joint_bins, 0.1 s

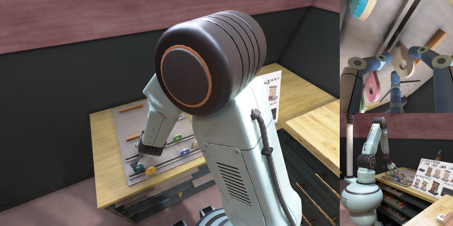R joints -24 22 135 50 -17 -31, 409 147 56, 47 2 -88, 88 4 47, 38, tips 0 -17 147, 29 15 149, -29 15 150. Torso joints 270. Base. Camera 45 180 697, 61 -25 -75, -38 -92 0

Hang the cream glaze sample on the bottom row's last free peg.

128 124 128 140 130 115 42 128 128 128 128 128 128 128 128 128 128 128 128 128
